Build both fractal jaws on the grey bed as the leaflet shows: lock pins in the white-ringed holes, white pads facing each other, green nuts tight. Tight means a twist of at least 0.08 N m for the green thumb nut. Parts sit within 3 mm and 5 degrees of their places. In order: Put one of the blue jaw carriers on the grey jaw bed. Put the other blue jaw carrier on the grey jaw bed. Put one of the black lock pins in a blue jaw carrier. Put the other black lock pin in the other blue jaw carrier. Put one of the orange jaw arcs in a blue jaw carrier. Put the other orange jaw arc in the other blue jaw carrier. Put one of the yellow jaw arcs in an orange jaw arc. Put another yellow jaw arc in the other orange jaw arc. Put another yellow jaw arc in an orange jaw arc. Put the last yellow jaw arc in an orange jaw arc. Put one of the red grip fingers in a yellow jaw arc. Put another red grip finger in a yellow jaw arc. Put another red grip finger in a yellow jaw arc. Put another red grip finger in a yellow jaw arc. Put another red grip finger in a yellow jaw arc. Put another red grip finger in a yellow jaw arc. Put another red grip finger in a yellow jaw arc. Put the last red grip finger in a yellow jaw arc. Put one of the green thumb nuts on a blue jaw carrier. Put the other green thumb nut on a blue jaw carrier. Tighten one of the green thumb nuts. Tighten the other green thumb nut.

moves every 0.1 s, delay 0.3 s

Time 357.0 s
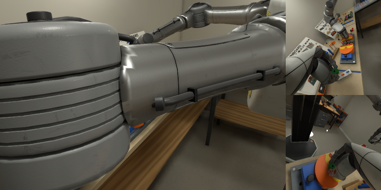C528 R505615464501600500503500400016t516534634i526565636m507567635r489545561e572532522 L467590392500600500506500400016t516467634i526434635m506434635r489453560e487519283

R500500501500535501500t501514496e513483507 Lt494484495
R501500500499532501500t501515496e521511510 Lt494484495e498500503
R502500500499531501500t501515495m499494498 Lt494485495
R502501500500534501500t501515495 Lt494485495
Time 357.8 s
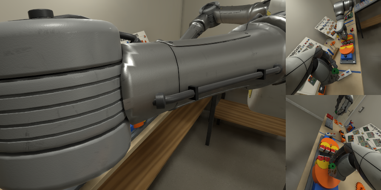C528 R505615464502600500417502445015t516534634i526564635m506567635r489547560e588533531 L467589392500600500506500400016t516466634i526434635m506434635r489453560e487519283

R500500501501541501500t501515496 Lt494485495
R500500500501544501500t501515495e480532481 Lt494485495
R500500500501542500500t501515495 Lt494485495
R500499501502526500500t501516495 Lt494485495
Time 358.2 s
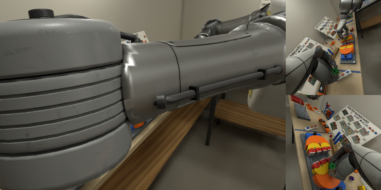C528 R505615464501600499400501497015t516534634i526564635m506567635r489547560e593552529 L467589392500600500506500400016t516466634i526434635m506434635r489453560e487519283

R501499501502510500500t501516495 Lt494485495
Rt501516495 Lt494485495
Rt501515495 Lt494485495
Rt501512497i498493498m500497499 Lt494485495
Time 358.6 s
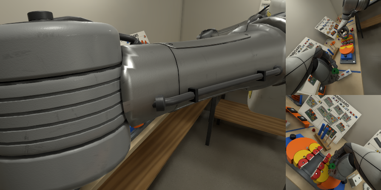C528 R504615464500600499409500542015t516534634i526564635m506566635r489547560e587563522 L467590392500600500506500400016t516466634i526434635m506434635r489453560e487519283

Rt500506499i499496499m500499500 Lt494485495
Rt500501500i500499500 Lt494485495
Rt500500499i500501500m500500499 Lt494485495
Rm500501500 Lt494485495
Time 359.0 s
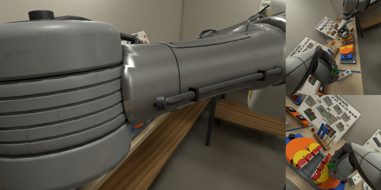C528 R505615464500600500409500542016t516534634i526564635m506566635r489547560e586563522 L467589392500600500506500400016t516466634i526434635m506434635r489453560e487519283

Rt500500499i500501500m500502500 Lt494485495
Ri500501500m500502500 Lt494485495i498507498
Rt500497500i500505500m500504500 Lt494485495
Rt499494500i500510499m500507500r500498504 Lt494485495
Rt499493501i500508500r500499505 Lt494485495
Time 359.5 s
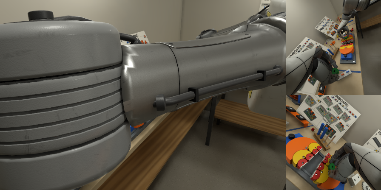C528 R505615464500600500409500542020t515531634i526566636m506568635r489547560e586563522 L467589392500600500506500400016t516466634i526434635m506434635r489453560e487519283

Rt499497500r500499506 Lt494485495
Rt500501500m501501500r500499506 Lt494485495
R501498500 Lt494485495
R501496500500492500500t500501500i499500500r500498504 Lt494485495
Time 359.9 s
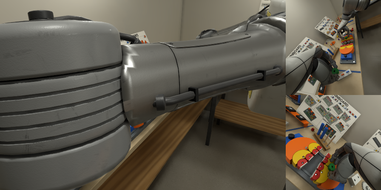C528 R504615464500600500409500543033t514525634i526574635m506574635r489546564e586563522 L467589392500600500506500400016t516466634i526434635m506434635r489453560e487519283

R501495500500472500500 Lt494485495
R502496500500454500500 Lt494485495
R502497501499447500500e519457522 Lt494485495i499507498
R502498501499446500500 Lt494485495
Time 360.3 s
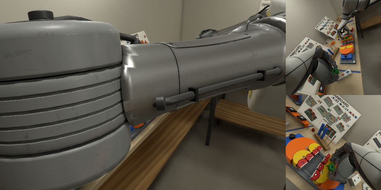C528 R504615464500600500408500539033t515526634i526575636m507575635r489544570e586563522 L467590392500600500506500400016t516466634i526434635m506434635r489453560e487519283

R502498500498446500500 Lt494485495
R501498500498450500500 Lt494485495
R500497501498459500500 Lt494485495
R499497502499467500500 Lt494485495
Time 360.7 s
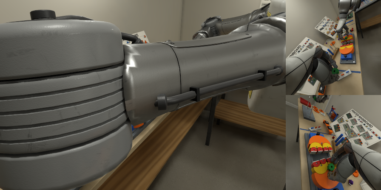C528 R505614464501600502405501470033t514526634i525575636m507575635r489543571e593546530 L467589392500600500506500400016t516466634i526434635m506434635r489453560e487520283

R499497502500470500500e479483490 Lt494485495
R500498500500464499500e489523495 Lt494485495
R503499499499456499500 Lt494485495
R503498498498450499500 Lt494485495
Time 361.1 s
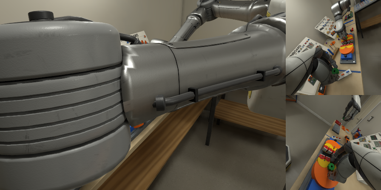C528 R505614464500600501440501420033t514526634i525575636m507575635r489543571e583522528 L467590392500600500506500400016t516466634i526434635m506434635r489453560e487520283

R501498498499448499500 Lt494485495
R501498497500446498500e457512470 Lt494485495
R501499498501445498500 Lt494485495
R501499499501445499500 Lt494485495
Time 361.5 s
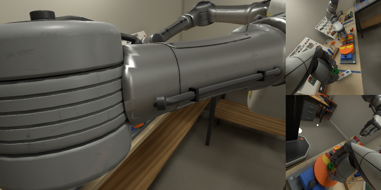C528 R505614465499600501495501400033t514526634i525575636m507575635r489543571e576532525 L467589392500600500506500400016t516466634i526434635m506434635r489453560e487520283

R502499499501445499500i500499500e461498464 Lt494485495
R502500500501445499500t500503500i500496500m500496500e462492463 Lt494485495
R501501500501446499500t501504500i500495500 Lt494485495
R501502499501461499500i500495500m500495500 Lt494485495
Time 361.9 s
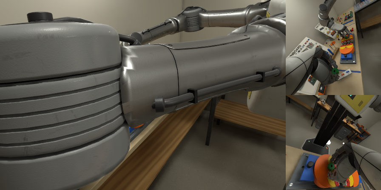C528 R504614464499600500567500426033t514526634i525575636m507575635r489543571e561536513 L467590392500600500506500400016t516466634i526434635m506434635r489453560e487520283

R502501499502482499500t501503500i500495500m500495500 Lt494485495
R502501500501495500500t500503500i500495500m500495500 Lt494485496
Rt500503500i500494500m500495500 Lt494485496
R501500500500516500500t500503501i500499500m500501500e504501504 Lt494485495
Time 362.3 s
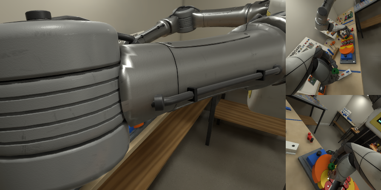C528 R504615464500600499599500487025t515529634i525570636m507571635r489543571e550535502 L467590392500600500506500400016t516466634i526434635m506434635r489453560e487519283

R501500500501539500500t500499500i500498499m500499499 Lt494485495
R501501501500553500500t500507498i499495498m499496498r500500499e522503524 Lt494485495
R501500501499557500500t501512496i499492497m499492497r500500497 Lt494485495
R501499501499557501500t501516495i499491497m499490497e532499531 Lt494485495
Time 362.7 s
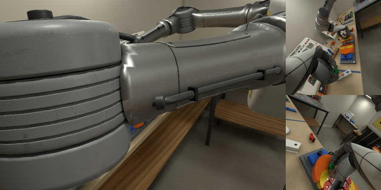C528 R505615464500600500599500483020t515531634i526566636m507568636r489543571e550535502 L467589392500600500506500400016t516466634i526434635m506434635r489453560e487519283

R501499501500556501500t501514496r500500497 Lt494485495
R501499501499551501500t501514496i498491497r500500497 Lt494485495
R501499501499546501500t501513496r500500497e533493524 Lt494485495
R501499501499541501500t501514496m500493497r500500497 Lt494485495
